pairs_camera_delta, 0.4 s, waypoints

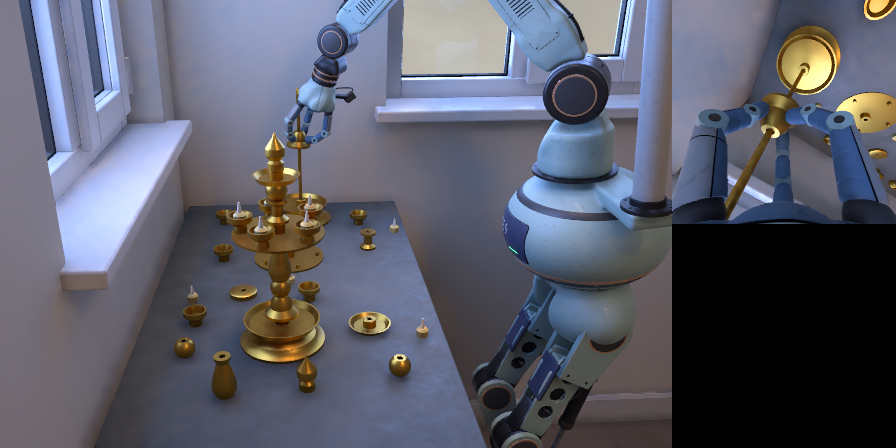R -77 -205 1601, -33 78 53, 0 56 -83, 28, tips 0 -28 146, 11 4 140, -24 11 146. Base. Camera 648, -1 -92 -39

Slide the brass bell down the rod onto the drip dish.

position x=+0 y=+73 z=+30 rotation rx=+0.1 ry=-0.1 rz=+0.2 grip=-15 thumb thumb_x=+0 thumb_y=+17 thumb_z=-7 index index_x=-8 index_y=-2 index_z=-4 middle middle_x=+22 middle_y=-10 middle_z=-12 | base forward=+0 left=+0 turn_left=+0.0
